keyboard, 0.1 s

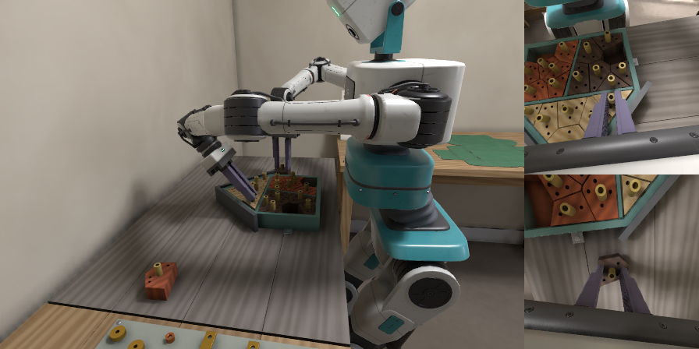R 61 402 1053, 0 100 0, -90 0 43, 32. L -48 380 767, 60 79 -13, -20 0 -98, 13. Base. Camera 452, -2 38 92, 100 4 0

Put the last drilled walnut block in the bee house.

R> x32 L> f1 w1 x13
